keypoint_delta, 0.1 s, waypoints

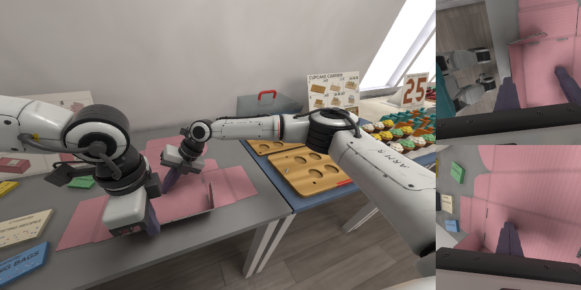R -186 422 314, -56 81 -17, 77 58 25, 0. L -150 358 157, 0 100 -2, -30 2 95, 0. Base. Camera 440, 0 59 80, 100 0 0

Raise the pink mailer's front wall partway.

R499507499501500493509505496 L488502532502500504503501504 B500500500
